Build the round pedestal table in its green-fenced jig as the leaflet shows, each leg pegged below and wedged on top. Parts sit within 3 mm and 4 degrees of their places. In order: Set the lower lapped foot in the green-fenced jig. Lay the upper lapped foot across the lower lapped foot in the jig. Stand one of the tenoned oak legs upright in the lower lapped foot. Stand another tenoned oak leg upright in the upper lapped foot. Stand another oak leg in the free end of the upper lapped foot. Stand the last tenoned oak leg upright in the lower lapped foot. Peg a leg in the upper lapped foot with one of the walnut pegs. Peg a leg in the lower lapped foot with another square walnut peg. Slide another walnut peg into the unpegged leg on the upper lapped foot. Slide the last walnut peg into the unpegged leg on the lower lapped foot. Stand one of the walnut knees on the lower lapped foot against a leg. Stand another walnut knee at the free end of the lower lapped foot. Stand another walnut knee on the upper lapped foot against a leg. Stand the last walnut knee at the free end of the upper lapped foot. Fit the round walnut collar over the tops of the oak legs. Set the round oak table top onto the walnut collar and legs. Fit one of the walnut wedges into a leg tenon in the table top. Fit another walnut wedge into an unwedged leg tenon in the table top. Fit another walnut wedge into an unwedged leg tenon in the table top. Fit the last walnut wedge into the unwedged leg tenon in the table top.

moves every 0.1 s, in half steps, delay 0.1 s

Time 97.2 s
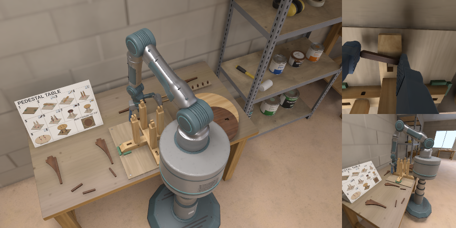C552 R468866521511599494598490518067e475709508

R503500500500500500511
hold
hold
hold
R503496500
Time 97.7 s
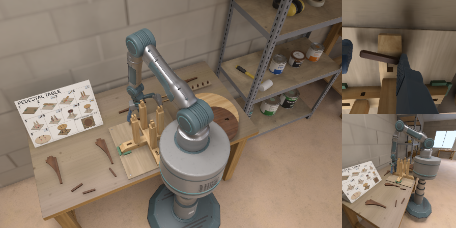C552 R468866521511599494598490518078e475709508

R506476500
R506448500500502500500
R499416507503514491500
R489396511505530480500
R480388514512542470500
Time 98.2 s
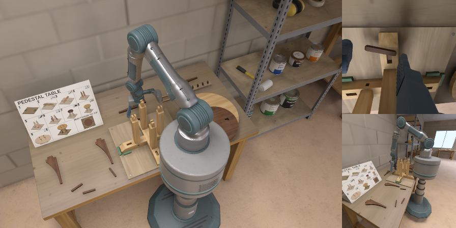C552 R468854523515599495598486512078e478702505

R479392510519550466460
R479406505524552464460
R476426499526554467460
R473460493531554468500
R470490490536552471462
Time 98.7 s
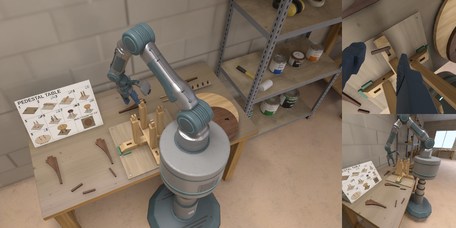C552 R462831524541591500585462464046e476691492

R473522488539550474500
R477546486542550477500
R484566485545550480500
R490574485548548482500
R497580483549546487500
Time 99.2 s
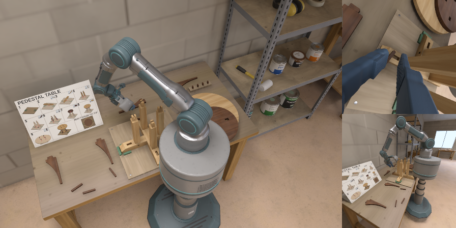C552 R455842521562578507549469419021e460707489

R503578480549542489500
R507566482542534491500
R507548484531526494500
R506526491517514497500
hold
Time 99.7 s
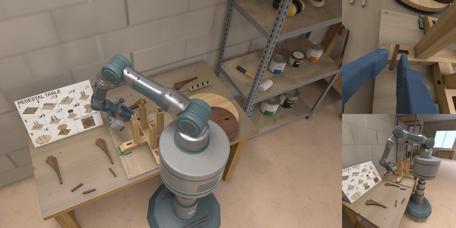C552 R456859517572568513519499402021e449730487

hold
hold
R509516503
R513534504500500503500
R513538504
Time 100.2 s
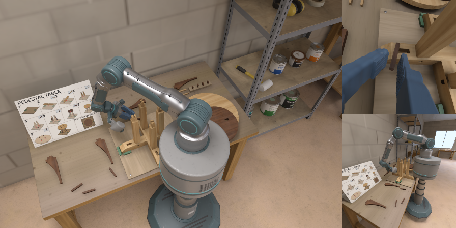C552 R457862517572568513518500402021e449732487

R506528503
R503514500
hold
R501498499
R503498500500498500486
hold
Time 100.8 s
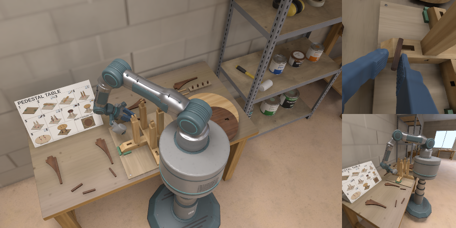C552 R457867518571569513518500402021e448737488

hold
hold
hold
hold
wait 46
R494488483500496500500
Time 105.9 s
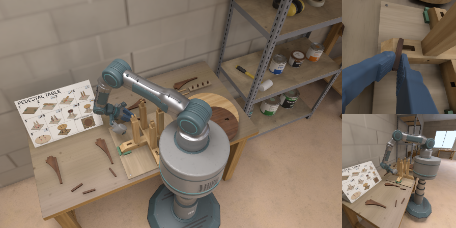C552 R458867518571569514519500402009e448737488

R487482468500492500500
R482488449500486500500
R482502441500482500500
R491514435500480500500
R498520436500480500500
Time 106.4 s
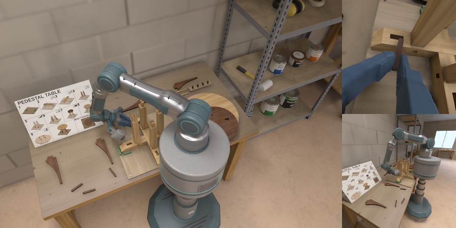C552 R453866507570568522530500405009e445735479

R509524445499480501500
R514524455500482503500
R511516474
R506504491500496500500
R503498500
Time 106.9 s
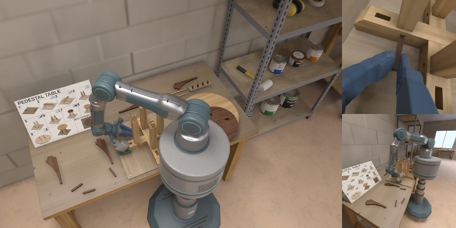C552 R455872496565569531543501410009e440736467

hold
hold
R506498500497504500500
R509498503497506500500
R513498507
R516498507
